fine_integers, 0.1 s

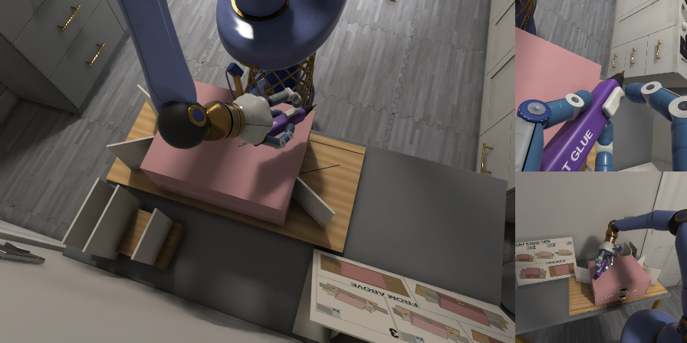R 426 215 231, -64 40 -66, 18 91 38, 36, tips 0 -19 148, 30 18 147, -18 15 145. Base. Camera 756 323 807, -32 -18 -93, -40 92 -4
42637,21550,23071,-371,-23508,-5567,3552,0,-1871,14760,3025,1771,14665,-1802,1511,14471,0,0,0

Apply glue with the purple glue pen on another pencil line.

40827,24681,22696,3222,-23467,-3840,2096,0,-832,14290,3035,1773,14660,-815,239,13865,1,-2,-2
